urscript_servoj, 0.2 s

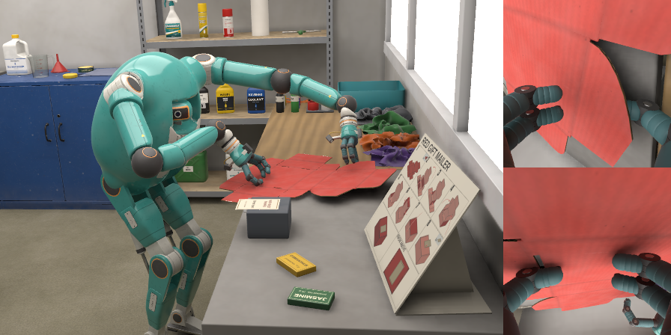R joints 63 49 -56 128 -159 80 165, 497 -72 810, 65 23 -73, -20 97 12, 46, tips 0 -32 129, 12 31 129, -12 31 130. L joints 99 38 -81 37 -52 51 103, 741 106 830, 30 -55 -78, -4 81 -59, 46, tips 0 33 129, 12 -31 130, -12 -31 131. Torso joints 416. Base. Camera 1409 -1762 1463, -47 83 -30, 88 48 -4
servoj([1.0911, 0.8496, -0.9734, 2.2279, -2.7697, 1.3920, 2.8724]) # right
rq_move(162) # right
set_thumb([0.000, -0.032, 0.129]) # right
set_index([0.012, 0.031, 0.129]) # right
set_middle([-0.012, 0.031, 0.130]) # right
servoj([1.7250, 0.6672, -1.4194, 0.6464, -0.9150, 0.8958, 1.7930]) # left
rq_move(161) # left
set_thumb([0.000, 0.033, 0.129]) # left
set_index([0.012, -0.031, 0.130]) # left
set_middle([-0.012, -0.031, 0.131]) # left
set_torso([0.416])
set_base([0.000, 0.000, 0.0000])

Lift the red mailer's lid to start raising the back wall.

servoj([1.0871, 0.8461, -0.9823, 2.2196, -2.7740, 1.3869, 2.8696]) # right
rq_move(161) # right
set_thumb([0.000, -0.032, 0.130]) # right
set_index([0.012, 0.031, 0.131]) # right
set_middle([-0.012, 0.032, 0.130]) # right
servoj([1.7270, 0.6866, -1.4083, 0.6755, -0.9201, 0.8954, 1.7389]) # left
rq_move(162) # left
set_thumb([0.000, 0.031, 0.130]) # left
set_base([0.000, 0.000, 0.0001])
